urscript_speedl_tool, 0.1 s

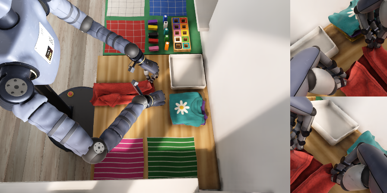R 65 1162 458, -3 98 21, 92 -5 40, 0, tips 15 40 125, 22 51 126, 3 51 125, -13 47 122, -28 49 110. L 44 1166 570, 2 98 -21, -98 5 17, 0, tips 15 -38 125, 21 -51 126, 6 -46 125, -13 -47 121, -28 -49 109. Base. Camera 1985, 1 93 37, 100 -1 0

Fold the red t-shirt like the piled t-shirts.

speedl(in_tool([0.027, -0.003, -0.099, -0.07, 0.01, 0.08]), a=5) # right
rq_move(254) # right
set_thumb([0.000, 0.000, 0.000]) # right
set_index([0.000, 0.000, 0.000]) # right
set_middle([0.000, 0.000, 0.000]) # right
set_ring([0.000, 0.000, 0.000]) # right
set_little([0.000, 0.000, 0.000]) # right
speedl(in_tool([0.019, 0.002, -0.086, -0.03, 0.01, 0.10]), a=5) # left
rq_move(254) # left
set_thumb([0.000, 0.000, 0.000]) # left
set_index([0.000, 0.000, 0.000]) # left
set_middle([0.000, 0.000, 0.000]) # left
set_ring([0.000, 0.000, 0.000]) # left
set_little([0.000, 0.000, 0.000]) # left
set_base([0.000, 0.000, 0.00])
